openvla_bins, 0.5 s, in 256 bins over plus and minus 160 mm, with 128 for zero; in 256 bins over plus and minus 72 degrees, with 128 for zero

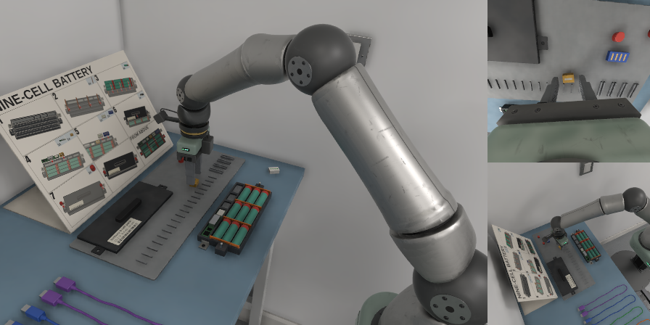R -127 31 939, -8 84 54, 21 -52 83, 40. Camera 1379, 8 -84 -54

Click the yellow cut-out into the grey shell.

128 135 133 128 128 128 92
